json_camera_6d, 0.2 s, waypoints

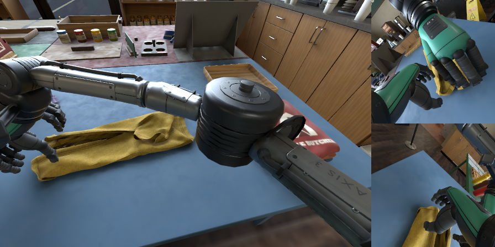R -348 90 359, 1 70 72, -96 21 -20, 60, tips 15 10 124, 21 84 125, 4 84 125, -13 85 121, -27 87 109. L -385 20 427, 14 67 72, -95 31 -10, 59, tips 14 -10 124, 21 -84 125, 4 -84 125, -13 -84 122, -28 -86 109. Base. Head -6 30. Camera 378, 3 -70 -71
{"right": {"position": [-0.348, 0.090, 0.359], "rotation": [0.289, 0.684, -0.669, -0.957, 0.213, -0.195], "gripper": 0.060, "thumb": [0.015, 0.010, 0.124], "index": [0.021, 0.084, 0.125], "middle": [0.004, 0.084, 0.125], "ring": [-0.013, 0.085, 0.121], "little": [-0.027, 0.087, 0.109]}, "left": {"position": [-0.385, 0.020, 0.427], "rotation": [0.290, 0.672, -0.682, -0.946, 0.308, -0.099], "gripper": 0.059, "thumb": [0.014, -0.010, 0.124], "index": [0.021, -0.084, 0.125], "middle": [0.004, -0.084, 0.125], "ring": [-0.013, -0.084, 0.122], "little": [-0.028, -0.086, 0.109]}, "base": [0.000, 0.000, 0.000], "head": [-0.105, 0.521]}

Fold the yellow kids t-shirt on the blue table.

{"right": {"position": [-0.349, 0.098, 0.366], "rotation": [0.289, 0.684, -0.669, -0.957, 0.214, -0.195], "gripper": 0.060, "thumb": [0.015, 0.010, 0.124], "index": [0.021, 0.084, 0.125], "middle": [0.004, 0.084, 0.125], "ring": [-0.013, 0.084, 0.122], "little": [-0.027, 0.087, 0.109]}, "left": {"position": [-0.384, 0.027, 0.435], "rotation": [0.290, 0.673, -0.681, -0.947, 0.302, -0.105], "gripper": 0.059, "thumb": [0.015, -0.010, 0.124], "index": [0.021, -0.084, 0.125], "middle": [0.004, -0.085, 0.125], "ring": [-0.013, -0.084, 0.122], "little": [-0.028, -0.086, 0.109]}, "base": [0.000, 0.000, 0.000], "head": [-0.105, 0.521]}
